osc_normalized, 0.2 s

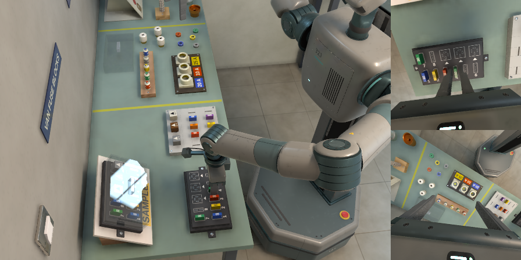R 437 -540 299, 0 0 -100, 0 100 0, 128. L 612 101 46, 0 0 -100, -35 -94 0, 22. Camera 969 679 1174, -29 -57 -77, -89 46 -1

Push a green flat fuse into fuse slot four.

[-0.002, 0.001, 0.001, 0.000, 0.000, 0.000, -1.00, 0.000, 0.001, 0.027, 0.000, 0.000, 0.000, 0.64]
